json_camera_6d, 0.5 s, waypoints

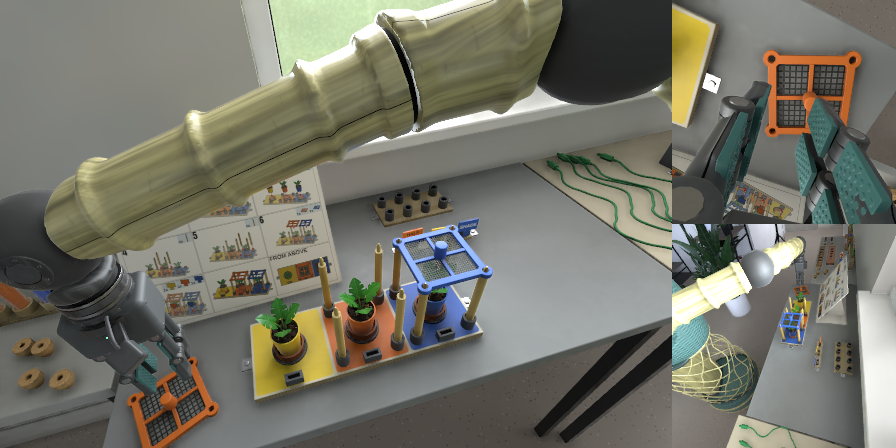R -229 187 434, 10 75 65, -92 31 -22, 33. Base. Camera 517, -8 -75 -66
{"arm": {"position": [-0.229, 0.187, 0.434], "rotation": [0.369, 0.583, -0.724, -0.925, 0.310, -0.221], "gripper": 0.033}, "base": [0.000, 0.000, 0.000]}

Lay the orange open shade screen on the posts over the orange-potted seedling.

{"arm": {"position": [-0.256, 0.222, 0.451], "rotation": [0.383, 0.587, -0.713, -0.920, 0.313, -0.237], "gripper": 0.033}, "base": [0.000, 0.000, 0.000]}
